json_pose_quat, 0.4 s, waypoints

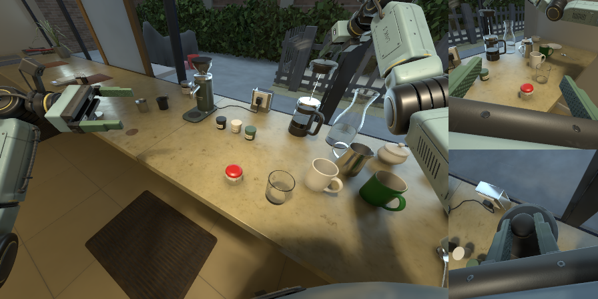R 678 -540 360, 72 -12 -68, -15 -99 2, 30. L 494 146 310, -6 -100 -7, -98 7 -19, 110. Camera 103 -18 488, 72 -16 -67, -21 -98 0
{"right": {"position": [0.678, -0.540, 0.360], "rotation": [0.037, 0.914, -0.064, 0.398], "gripper": 0.030}, "left": {"position": [0.494, 0.146, 0.310], "rotation": [0.448, 0.448, -0.578, 0.514], "gripper": 0.110}}

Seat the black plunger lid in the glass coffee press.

{"right": {"position": [0.679, -0.540, 0.278], "gripper": 0.000}, "left": {"position": [0.493, 0.146, 0.310]}}
